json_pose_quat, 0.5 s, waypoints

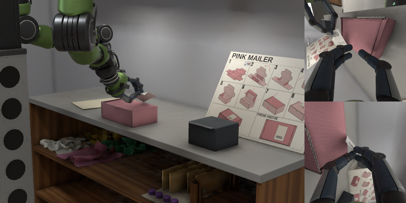R 406 -63 124, 92 14 -36, 36 5 93, 0, tips 0 -6 144, 12 4 146, -12 5 145. L 439 81 118, -2 -76 -64, 2 64 -76, 14, tips 0 16 145, 12 -15 146, -12 -15 147. Base. Camera -735 -1424 476, 65 73 -21, 75 -67 0
{"right": {"position": [0.406, -0.063, 0.124], "rotation": [0.368, 0.539, 0.624, 0.430], "gripper": 0.000, "thumb": [0.000, -0.006, 0.144], "index": [0.012, 0.004, 0.146], "middle": [-0.012, 0.005, 0.145]}, "left": {"position": [0.439, 0.081, 0.118], "rotation": [0.005, -0.011, -0.907, 0.422], "gripper": 0.014, "thumb": [0.000, 0.016, 0.145], "index": [0.012, -0.015, 0.146], "middle": [-0.012, -0.015, 0.147]}, "base": [0.000, 0.000, 0.000]}

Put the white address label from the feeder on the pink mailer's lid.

{"right": {"position": [0.389, -0.027, 0.123], "rotation": [0.399, 0.591, 0.580, 0.394], "thumb": [0.000, -0.003, 0.143], "index": [0.012, 0.002, 0.145], "middle": [-0.012, 0.003, 0.144]}, "left": {"position": [0.439, 0.082, 0.118], "thumb": [0.000, 0.016, 0.146]}}
